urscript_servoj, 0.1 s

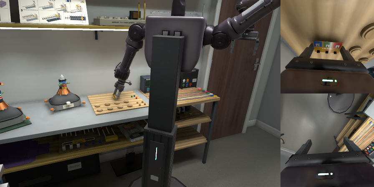R joints 27 134 -5 135 -77 47 139, 286 -361 505, 0 0 -100, 19 98 0, 110. L joints 3 24 17 66 -12 -85 124, 367 548 34, -26 27 -93, -72 -69 0, 89. Torso joints 899. Base. Camera -1006 -219 661, 87 34 -36, 38 -93 3
servoj([0.4785, 2.3472, -0.0801, 2.3550, -1.3419, 0.8132, 2.4217]) # right
rq_move(0) # right
servoj([0.0538, 0.4141, 0.3050, 1.1526, -0.2139, -1.4861, 2.1670]) # left
rq_move(49) # left
set_torso([0.899])
set_base([0.000, 0.000, 0.0000])

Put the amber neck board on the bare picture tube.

servoj([0.4797, 2.3472, -0.0810, 2.3554, -1.3421, 0.8132, 2.4212]) # right
servoj([0.0369, 0.4061, 0.3403, 1.2236, -0.2228, -1.5421, 2.1506]) # left
rq_move(72) # left
set_base([0.000, 0.000, -0.0002])
